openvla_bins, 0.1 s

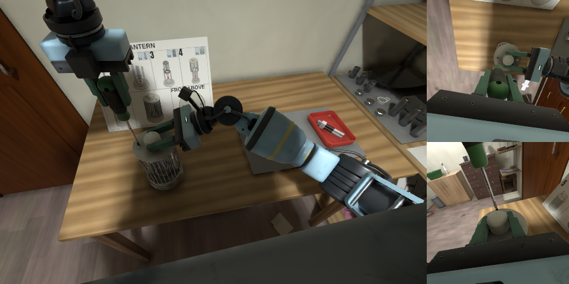R -158 -6 503, -94 33 14, -18 -77 61, 40. L -194 -86 384, -1 60 80, 100 -3 4, 32. Base. Head -12 52. Camera 1339, 0 -62 -79

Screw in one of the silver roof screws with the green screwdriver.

128 128 128 128 128 128 3 128 128 128 128 154 161 0 128 128 128 128 128
